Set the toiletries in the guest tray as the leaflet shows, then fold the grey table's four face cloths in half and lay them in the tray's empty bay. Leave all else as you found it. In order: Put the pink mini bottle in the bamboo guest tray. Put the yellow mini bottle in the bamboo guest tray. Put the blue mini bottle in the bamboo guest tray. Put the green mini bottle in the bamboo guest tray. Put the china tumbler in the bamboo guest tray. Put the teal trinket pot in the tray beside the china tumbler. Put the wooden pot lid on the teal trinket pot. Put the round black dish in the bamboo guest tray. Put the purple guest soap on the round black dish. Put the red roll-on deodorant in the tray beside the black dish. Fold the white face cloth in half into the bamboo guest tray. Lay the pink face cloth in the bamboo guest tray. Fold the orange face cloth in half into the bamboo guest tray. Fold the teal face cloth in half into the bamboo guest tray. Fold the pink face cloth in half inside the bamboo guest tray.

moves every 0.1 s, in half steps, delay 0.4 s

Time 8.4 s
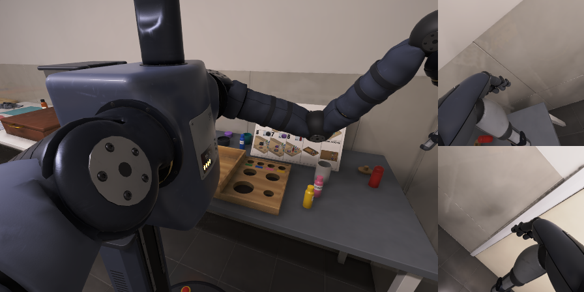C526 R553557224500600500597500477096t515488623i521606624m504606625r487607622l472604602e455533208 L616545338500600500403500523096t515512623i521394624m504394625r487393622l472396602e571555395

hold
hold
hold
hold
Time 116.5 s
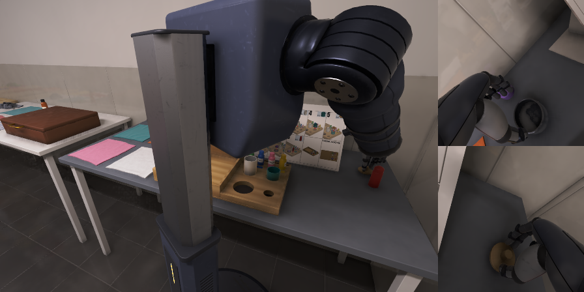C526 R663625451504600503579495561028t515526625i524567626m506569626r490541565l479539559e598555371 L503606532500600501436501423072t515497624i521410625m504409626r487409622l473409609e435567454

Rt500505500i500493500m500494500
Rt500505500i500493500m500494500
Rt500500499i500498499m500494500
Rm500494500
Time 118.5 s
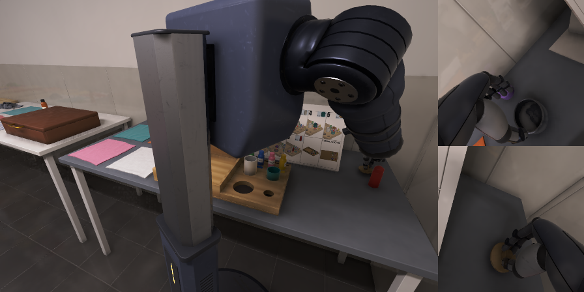C526 R663622451504600503579495561009t514533625i525556626m506558625r490541557l478541552e599556369 L503606532500600501436501423072t515497624i521410625m504409626r487409622l473409609e435567454

R488428500500498500500r500501500
R476434498500496502500
R463440493500492502500
R443454492500488502500
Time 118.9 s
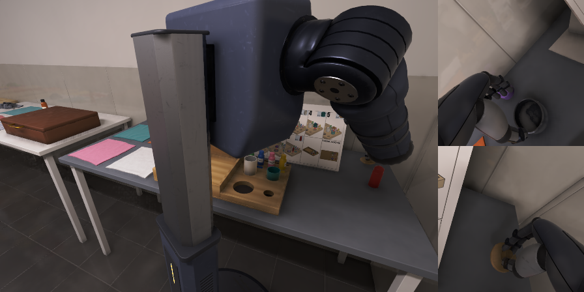C526 R661608451505600503579494561009t515533625i524556626m507558625r490542556l478542551e602557363 L503606532500600501436501423072t515497624i521410625m504409626r487409622l473409609e435567454

R425470488500484500500
R409486485500480502500
R403494484500478502500
R401498484500476502500
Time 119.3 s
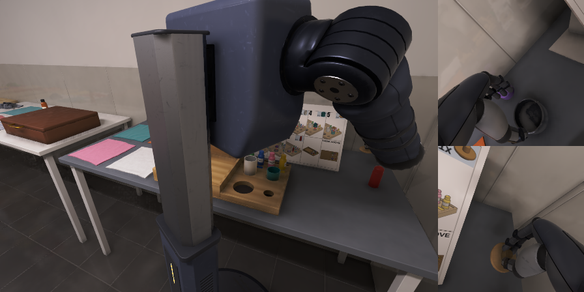C526 R653596450504600504576495565009t515533625i524556626m507558625r490543556l478542551e603559358 L503606532500600501436501423072t515497624i521410625m504409626r487409622l473409609e435567454

R401500484500476502500e486522463
R401500484500478502500e488520467
R401500484500478502500
R401500484500478502500
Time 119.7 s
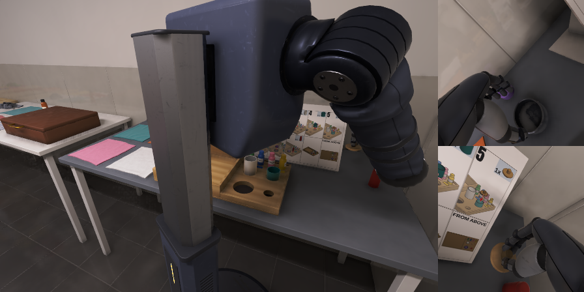C526 R631593446503600504563495577009t515533625i524556626m507558625r490543556l478542551e599566349 L503606532500600501436501423072t515497624i521410625m504409626r487409622l473409609e435567454

R403500484500476502500
R403500484499476504500
R403500484499478504500
R401498484500478502500
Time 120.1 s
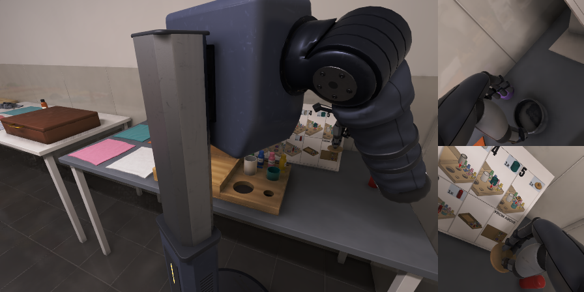C526 R610593443502600505550495586009t515533625i524556626m507558625r490543556l478542551e596570343 L503606532500600501436501423072t515497624i521410625m504409626r487409622l473409609e435567454

R401498484502478502500
R403498484502478502500
R403500484500478502500
R405500485500478502500
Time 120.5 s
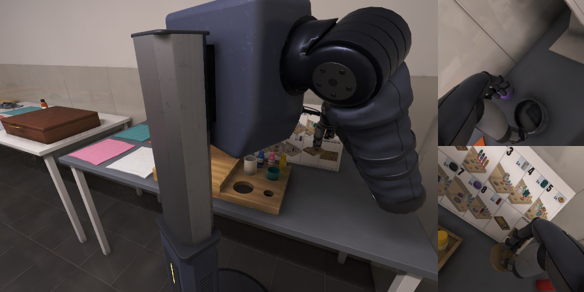C526 R589593439500600505535495594009t515533625i524556626m507558625r490543556l478542551e592574340 L503606532500600501436501423072t515497624i521410625m504409626r487409622l473409609e435567454

R407498485500478502500
R417502487500482502500e483508503
R435510490500486500500
R453520491500488500500
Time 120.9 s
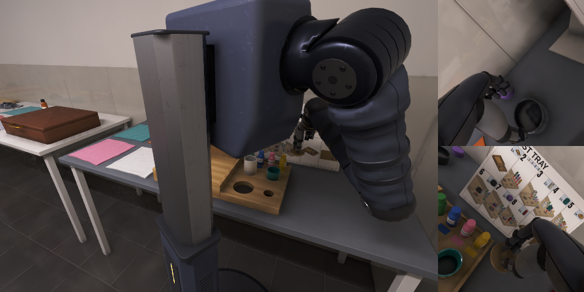C526 R571593436498600506522495598009t515533625i524556626m507558625r490543556l478542551e586577338 L503606532500600501436501423072t515497624i521410625m504409626r487409622l473409609e435567454

R469528494500492502500
R482532497500496502500
R490534498
R494534499
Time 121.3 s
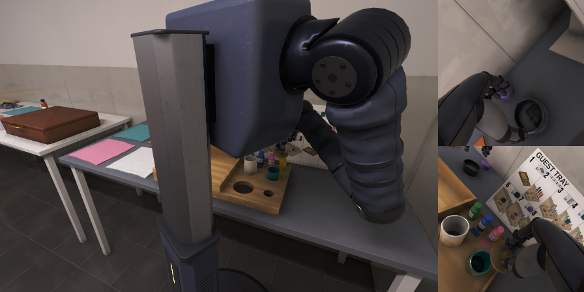C526 R555595434497600505509495599009t515533625i524556626m507558625r490543556l478542551e583579338 L503606532500600501436501423072t515497624i521410625m504409626r487409622l473409609e435567454

R498534500
R500532498
R500528498
R500518500
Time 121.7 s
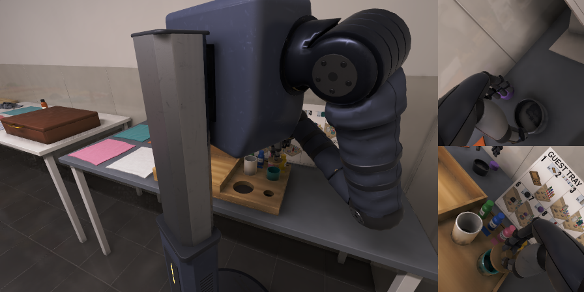C526 R553603434496600505508495600009t515533625i524556626m507558625r490543556l478542551e580580336 L503606532500600501436501423072t515497624i521410625m504409626r487409622l473409609e435567454

R500508500
hold
hold
hold
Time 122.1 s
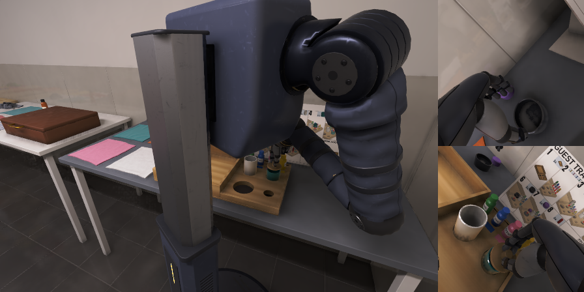C526 R553608433496600505508495600009t515533625i524556626m507558625r490543556l478542551e579581333 L503606532500600501436501423072t515497624i521410625m504409626r487409622l473409609e435567454

R502500502t504515496m499494498
R502502502
R500504502
R500508500
R500508500
R500508500
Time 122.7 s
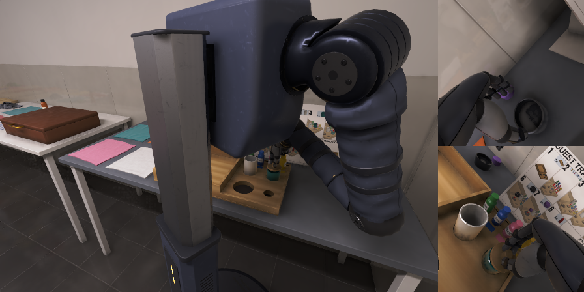C526 R553608434496600505508495600009t515534625i524557626m506558625r490543556l478542551e579581333 L503606532500600501436501423072t515497624i521410625m504409626r487409622l473409609e435567454

R500508500
R500508500
hold
hold
